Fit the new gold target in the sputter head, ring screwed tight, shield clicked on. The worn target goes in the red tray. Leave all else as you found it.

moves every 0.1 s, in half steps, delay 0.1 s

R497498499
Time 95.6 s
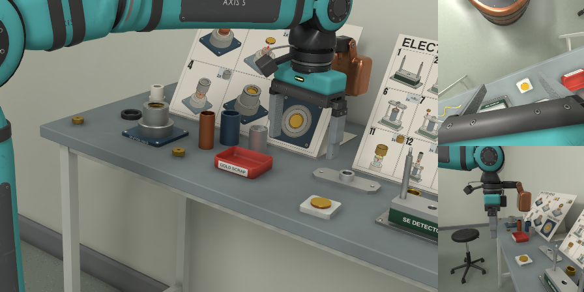C522 R540613521500600500431500572110

R491500510503498497500
R480504530506492493500
R462508556511486489500
R446514580514482486496
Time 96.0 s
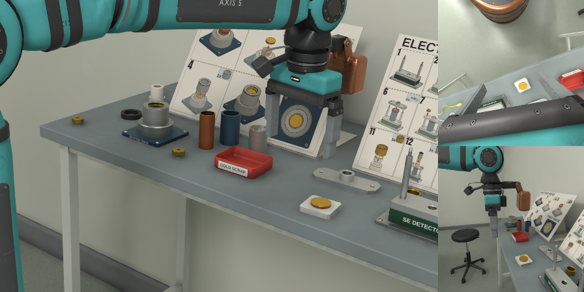C522 R538613524502600502429500571110

R435518595518478482500
R428520605520476481500
R426518610523474482500
R424518611526476483500
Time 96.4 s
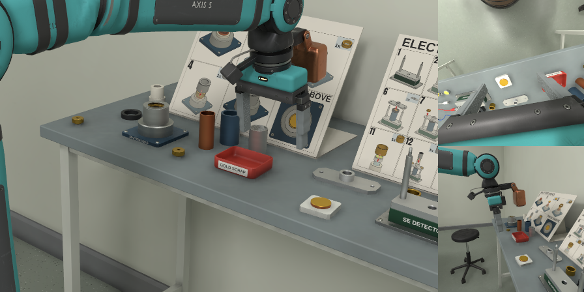C522 R528617540511599512421502561106

R425518613526476485500
R424518611526476485496
R425518613526478485500
R425518613527478487500
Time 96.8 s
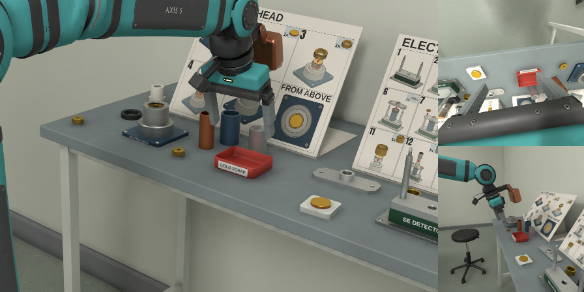C522 R516620559518595527413502550102

R422518612528478489500
R422518612528478489497
R422518612529480491500
R422518612529480491500
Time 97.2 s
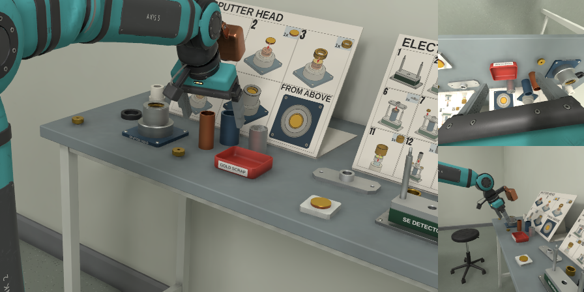C522 R503623578520588543408502539099

R422518612529482492500
R422516612531482492500
R422514610531484492500
R422514610530484494496
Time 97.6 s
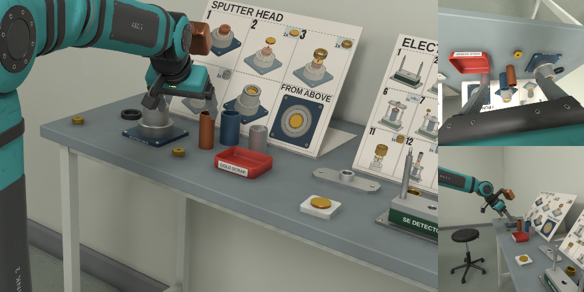C522 R490627597519578559404501529099

R425514606528484495500
R430514598526486496500
R442512580523488497500
R458508556517492500500
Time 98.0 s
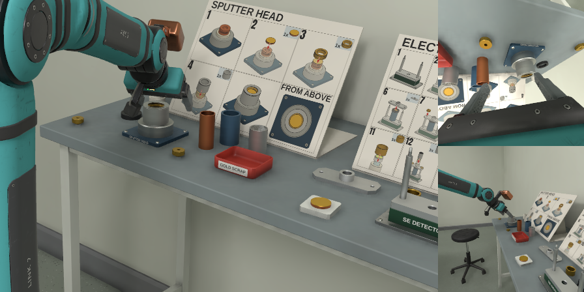C522 R478629615516568572402501521095

R475502534511494500500
hold
hold
R497498499
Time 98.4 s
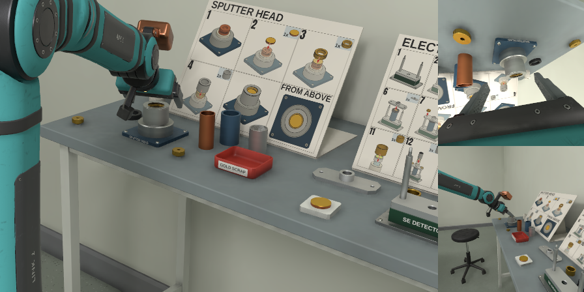C522 R473630621514563576402500518095

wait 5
R500496496
R500494496
hold
hold
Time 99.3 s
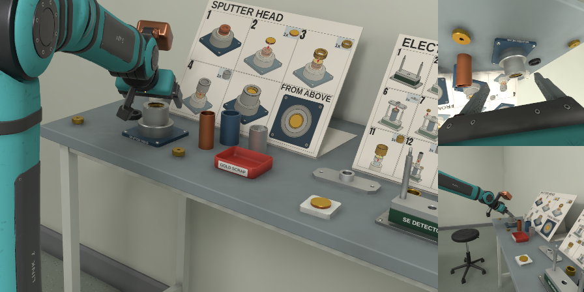C522 R473630621514563576402500518095

hold
R500508515502500499493
R498522533504500498483
R497538555504498500500
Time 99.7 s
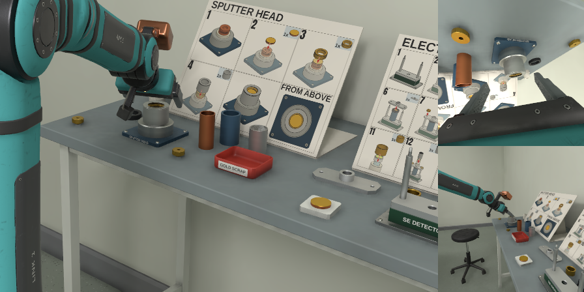C522 R473631622514563577402500518095

R497544566506498500478
R500542563
R500536554504498498479
R503528540
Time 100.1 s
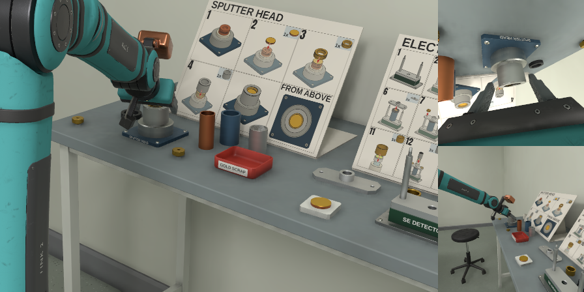C522 R473639633514561578401500517070

R503520529502500499500
R502510516
hold
hold
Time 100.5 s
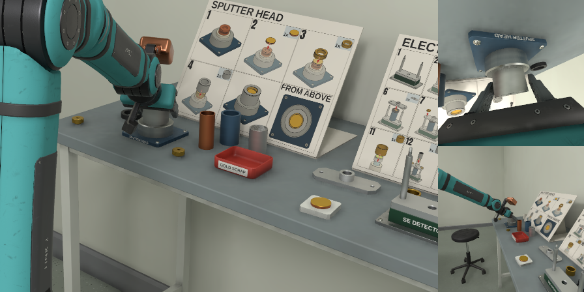C522 R473642638514560579401500517070

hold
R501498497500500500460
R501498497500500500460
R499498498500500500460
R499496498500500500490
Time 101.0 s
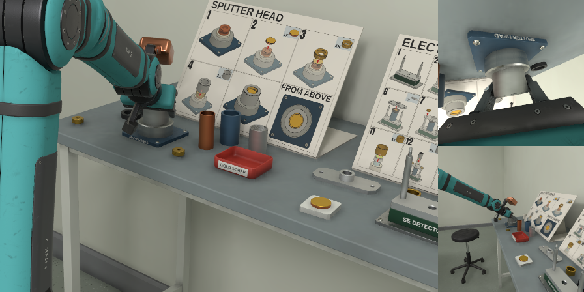C522 R473642638514560579401500517058

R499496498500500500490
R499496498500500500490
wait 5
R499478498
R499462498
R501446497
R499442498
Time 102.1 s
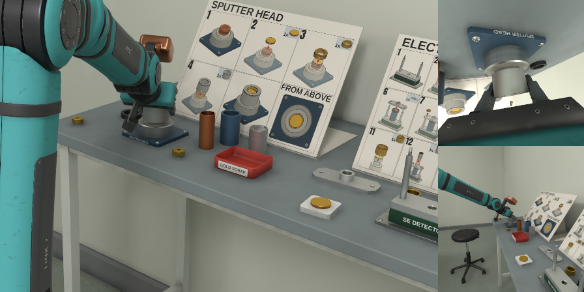C522 R473640638514560579401500517058

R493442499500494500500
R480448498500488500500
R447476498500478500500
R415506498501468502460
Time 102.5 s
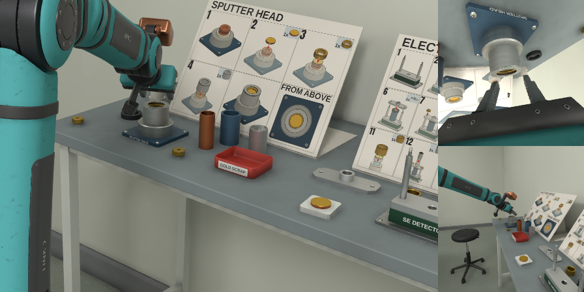C522 R472631638512560579401500514048

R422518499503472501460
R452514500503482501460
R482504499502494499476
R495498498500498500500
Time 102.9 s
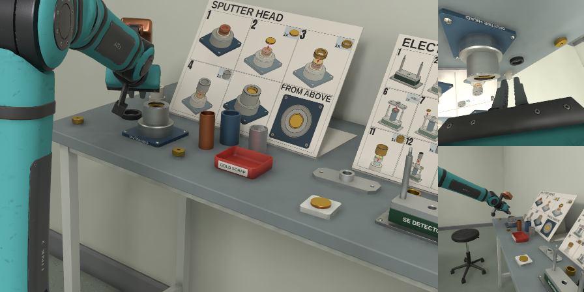C522 R461633639500560580400500500003

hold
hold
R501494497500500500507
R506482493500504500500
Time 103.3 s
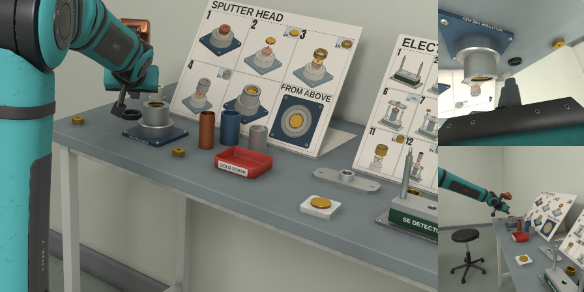C522 R460633639499560580400500499000

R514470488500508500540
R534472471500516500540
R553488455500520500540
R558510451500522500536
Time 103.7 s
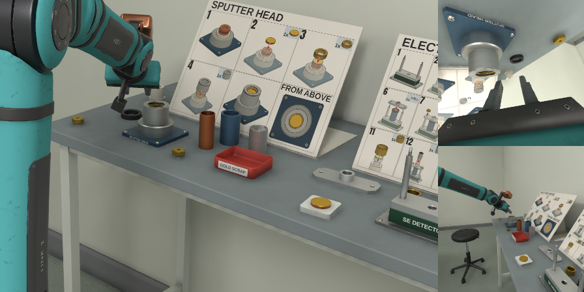C522 R463630637502560580400500503044

R552524457500520500500
R532532472500516500500
R518528486
R506518493
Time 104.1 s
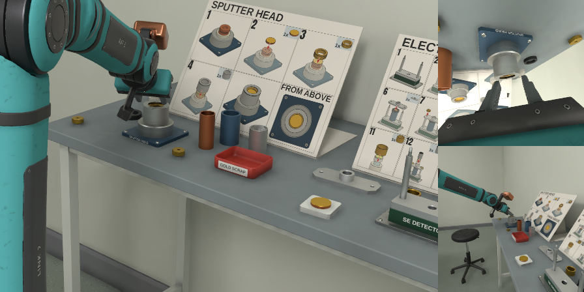C522 R471633630511560579401500514055

R503506497500502500500
hold
hold
hold
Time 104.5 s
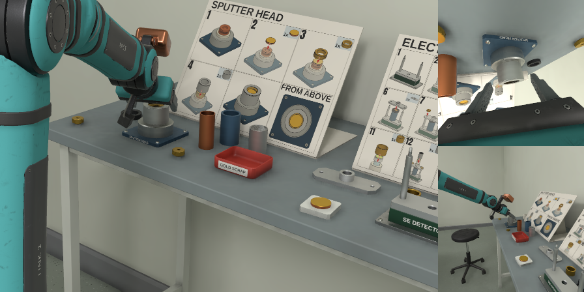C522 R472635630513560579401500516080

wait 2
R502508510500500500497
R503520524
R506528536500500500496
R507528538500500500493
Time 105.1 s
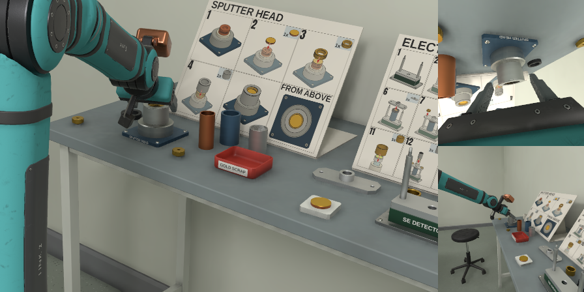C522 R472637631513560579401500516077

R506522530
R505518524
hold
R500502506
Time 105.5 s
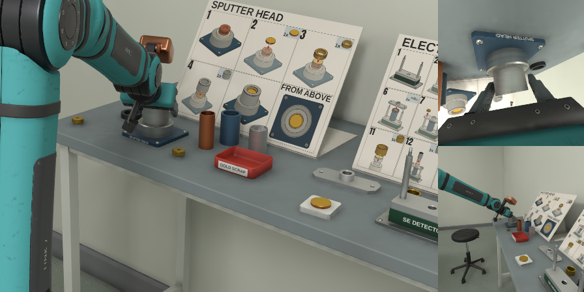C522 R473642637513561578401500516070

hold
R499496498502500499460
R499496498502500499460
R499496498500500500460
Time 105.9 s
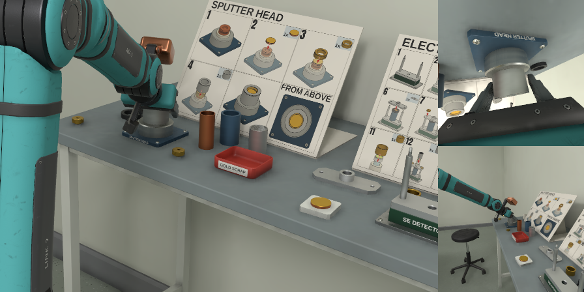C522 R474642638513560579401500516060

R499498498500500500490
R499498498500500500490
R501496497500500500490
hold
hold
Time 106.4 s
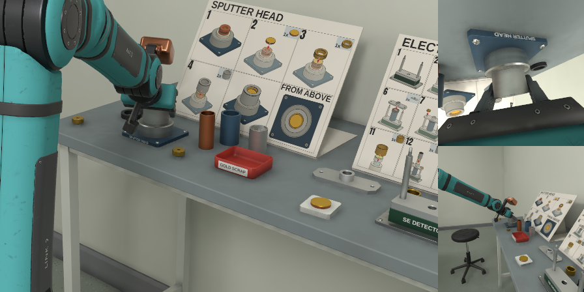C522 R474642638513560579401500516057

hold
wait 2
R498480496
R498462496
R498446496
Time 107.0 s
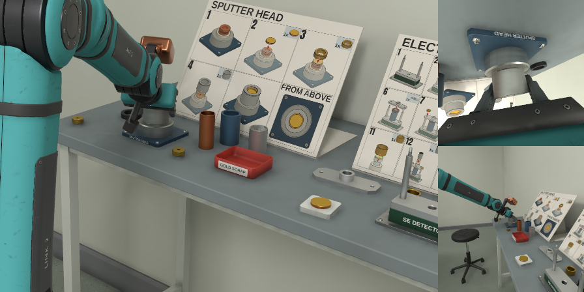C522 R474641639513560579401500516057

R498440496
R493440499502496499500
R480446499502490499500
R448474500502478499500
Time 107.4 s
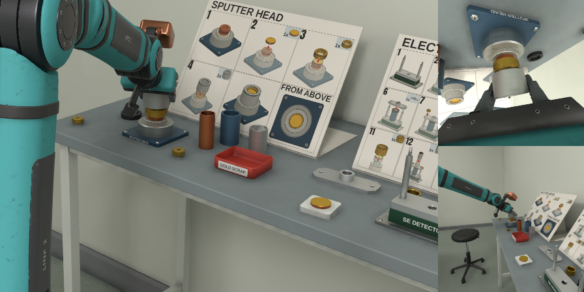C522 R473632638512560579401500515057

R413506499500468500500
R386532501500458500500
R374544499500454500500
R373552500501454502500
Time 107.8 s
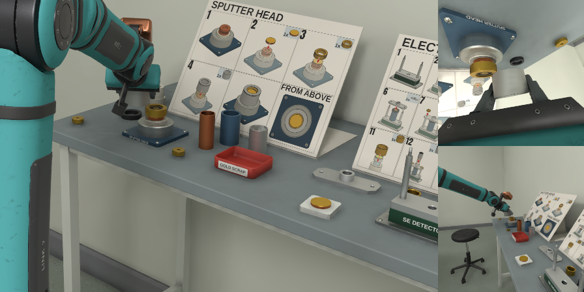C522 R459634639498560580400501497057

R381556499501454502500
R410564498501460502500
R445568497501470502500
R475558497501480502500
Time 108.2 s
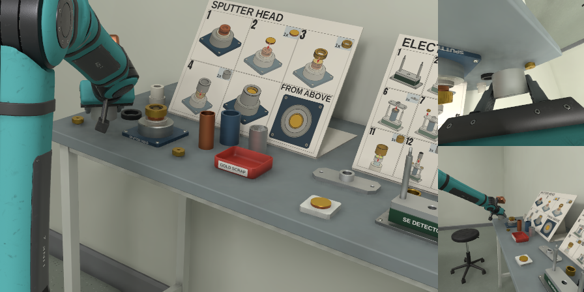C522 R441644639478560577404501473057

R490540496
R497522497
R498508496
hold
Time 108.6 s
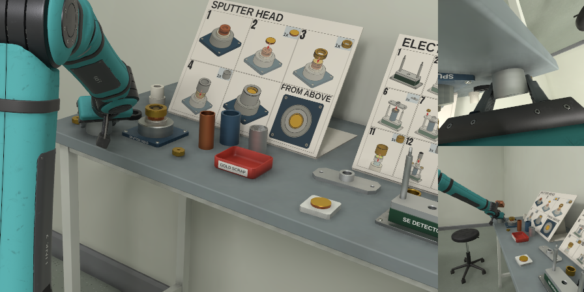C522 R439651639473560575406500466057

hold
R501498497500500500517
hold
hold
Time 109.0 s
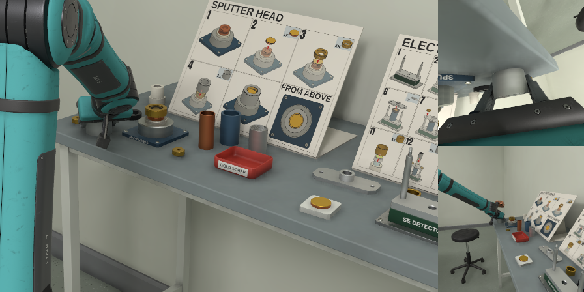C522 R439651639473560575406500466068

hold
R499496498
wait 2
R501480491490506502500
R505462485483514505500
R509444479474522506500
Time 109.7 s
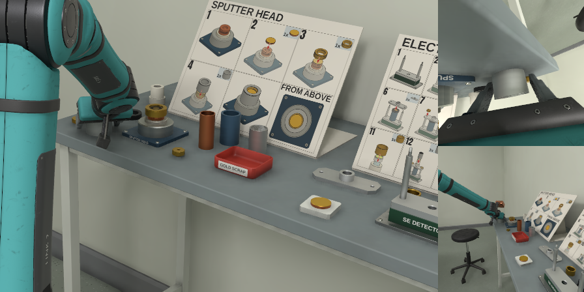C522 R439651639473561575406499467074

R514440477471528508500
R521440478469530508500
R529444482467534509497
R537450485468536507500
